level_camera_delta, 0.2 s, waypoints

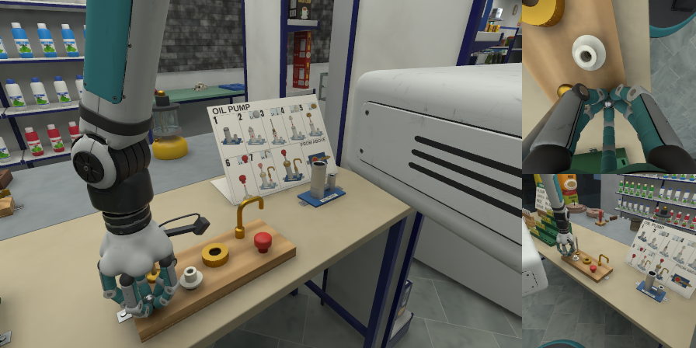R -190 373 321, 0 100 -1, -53 0 -85, 17, tips 0 -16 146, 15 -5 146, 10 13 146, -10 14 146, -16 -5 146. Camera 420, -1 42 91, 100 1 0

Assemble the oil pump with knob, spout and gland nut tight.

R500466500500499500486t500510495i486505492m491488492r508489493l514505492
